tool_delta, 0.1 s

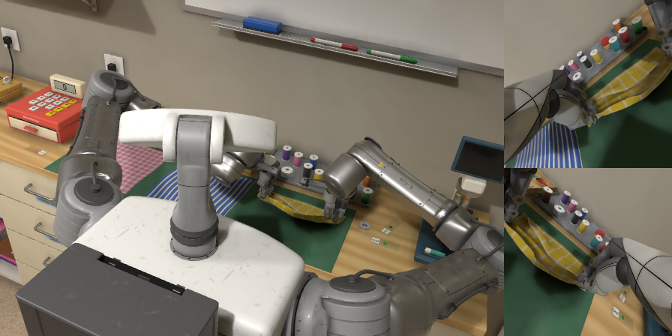R 267 789 966, 1 100 2, 30 -2 95, 0, tips 18 47 134, 26 55 136, 4 51 135, -12 51 131. L 93 790 1048, 1 100 2, -50 3 -87, 0, tips 17 -41 136, 25 -54 136, 5 -51 135, -11 -51 132. Base. Camera 851, 4 56 83, 100 -7 0

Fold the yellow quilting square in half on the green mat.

R499508485500501501500t504534481i493477490m501490494 L499492485t505460480i494521490m501511494r500500500 B500500500
